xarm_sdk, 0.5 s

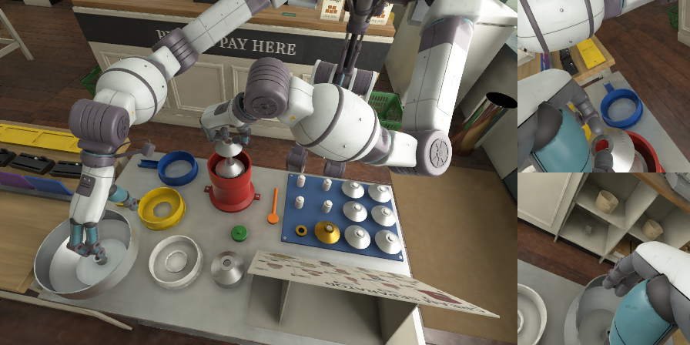R 875 -383 156, 0 0 -100, 100 3 0, 107, tips 21 -6 153, 30 121 154, 6 121 155. L 577 -227 236, -18 -1 -98, -16 99 2, 12, tips 24 -35 133, 26 -80 136, 9 -55 81. Camera 1017 26 712, -60 -22 -77, -37 93 3
right.set_servo_cartesian([874.8, -382.8, 156.1, -180.0, 0.1, 91.8])
right.set_gripper_position(761)
right.move_thumb(20.8, -5.8, 153.1)
right.move_index(30.3, 121.2, 154.4)
right.move_middle(5.8, 121.2, 154.6)
left.set_servo_cartesian([576.9, -226.8, 235.7, 178.6, -10.5, -170.5])
left.set_gripper_position(87)
left.move_thumb(24.0, -34.7, 133.3)
left.move_index(26.3, -79.6, 135.6)
left.move_middle(8.7, -55.0, 80.6)

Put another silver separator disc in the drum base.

right.set_servo_cartesian([874.6, -381.8, 157.1, -180.0, 0.1, 91.8])
right.move_thumb(20.9, -5.7, 153.1)
right.move_index(30.2, 121.2, 154.4)
right.move_middle(5.9, 121.4, 154.6)
left.set_servo_cartesian([577.2, -227.1, 216.6, 179.1, -10.1, -170.5])
left.set_gripper_position(61)
left.move_thumb(24.0, -36.7, 132.3)
left.move_index(26.3, -76.5, 134.9)
left.move_middle(8.7, -54.9, 80.9)
